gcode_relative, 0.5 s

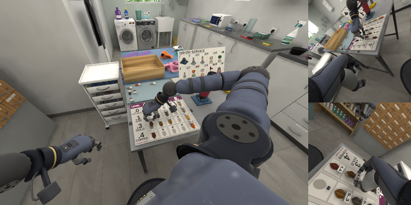R 376 -275 49, 0 0 -100, 49 87 0, 10, tips 16 28 124, 16 62 125, 7 45 63, -10 43 56, -22 42 50. L 374 29 110, 2 -4 -100, -31 95 -5, 18, tips 15 -23 124, 15 -70 125, 6 -44 75, -10 -40 66, -22 -39 59. Base. Head -43 46. Camera 109 -55 552, 51 -47 -72, -68 -73 0

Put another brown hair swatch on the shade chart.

T1 G91 G1 X-0.3 Y0.8 Z-8.4 A-0.1 B-0.2 C0.8 S0.0
T2 G91 G1 X0.0 Y0.0 Z0.0 A0.0 B0.0 C0.0 S18.1
